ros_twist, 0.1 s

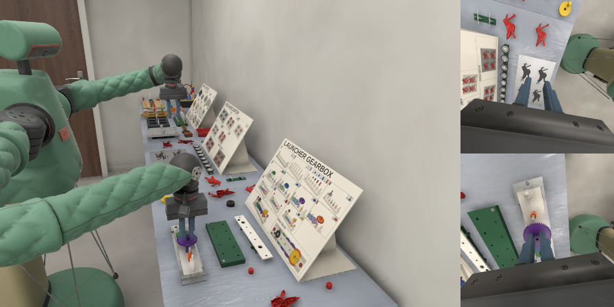R 539 -504 78, 0 -1 -100, -100 -4 0, 12. L 568 53 291, 0 0 -100, -100 -3 0, 25. Base. Camera 449 -1209 613, 27 89 -37, 96 -28 3

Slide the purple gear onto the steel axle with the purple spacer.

right_twist: {linear: {x: 0.000, y: 0.000, z: 0.000}, angular: {x: 0.00, y: 0.00, z: 0.00}}
right_gripper: {position: 0.000}
left_twist: {linear: {x: 0.000, y: 0.000, z: 0.000}, angular: {x: 0.00, y: 0.00, z: 0.00}}
left_gripper: {position: 0.025}
cmd_vel: {linear: {x: 0.000, y: 0.000}, angular: {z: 0.00}}
